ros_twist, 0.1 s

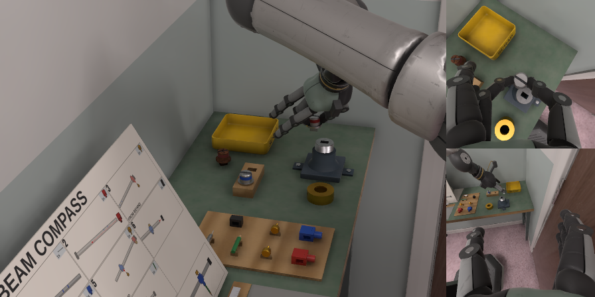R 464 -298 295, 65 58 -50, 68 -74 2, 126, tips 0 -75 145, 23 74 147, 0 74 147, -23 74 147. L 684 60 109, 57 -11 -81, -20 -98 0, 17, tips 0 18 144, 23 -80 144, 0 -17 146, -23 -83 143. Base. Camera -457 796 778, 80 -37 -48, -43 -90 -2

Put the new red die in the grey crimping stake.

right_twist: {linear: {x: -0.001, y: 0.003, z: 0.001}, angular: {x: 0.00, y: 0.00, z: 0.00}}
right_gripper: {position: 0.126}
right_thumb: {thumb_x: 0.000, thumb_y: 0.000, thumb_z: 0.000}
right_index: {index_x: 0.000, index_y: 0.000, index_z: 0.000}
right_middle: {middle_x: 0.000, middle_y: 0.000, middle_z: 0.000}
right_ring: {ring_x: 0.000, ring_y: 0.000, ring_z: 0.000}
left_twist: {linear: {x: 0.000, y: 0.000, z: 0.000}, angular: {x: 0.00, y: 0.00, z: 0.00}}
left_gripper: {position: 0.002}
left_thumb: {thumb_x: 0.000, thumb_y: 0.000, thumb_z: 0.000}
left_index: {index_x: 0.000, index_y: 0.000, index_z: 0.000}
left_middle: {middle_x: 0.000, middle_y: 0.000, middle_z: 0.000}
left_ring: {ring_x: 0.000, ring_y: 0.000, ring_z: 0.000}
cmd_vel: {linear: {x: 0.000, y: 0.000}, angular: {z: 0.00}}
